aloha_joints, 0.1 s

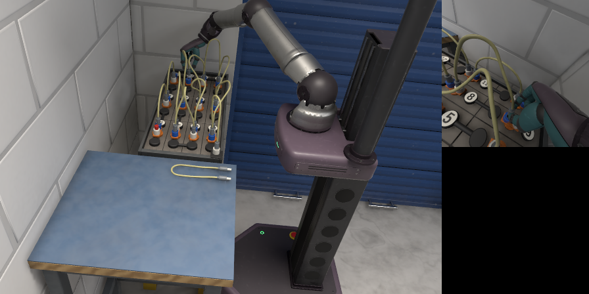R joints 56 70 -13 43 56 74 -80, 485 -486 79, -2 29 -96, 100 8 0, 1, tips 15 36 124, 16 59 125, 7 45 63, -10 43 56, -22 41 50. Torso joints 717. Base. Camera 344 962 792, -2 -79 -61, -100 -5 9
[0.980, 1.228, -0.225, 0.758, 0.969, 1.285, -1.389, 0.01, 0.015, 0.036, 0.124, 0.016, 0.059, 0.125, 0.007, 0.045, 0.063, -0.010, 0.043, 0.056, -0.022, 0.041, 0.050, 0.717, 0.000, 0.000, 0.000]

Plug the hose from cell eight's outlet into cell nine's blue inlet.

[0.978, 1.229, -0.223, 0.768, 0.971, 1.277, -1.396, 0.00, 0.017, 0.053, 0.117, 0.019, 0.041, 0.118, 0.007, 0.045, 0.063, -0.010, 0.043, 0.055, -0.021, 0.041, 0.051, 0.717, 0.000, 0.000, 0.000]
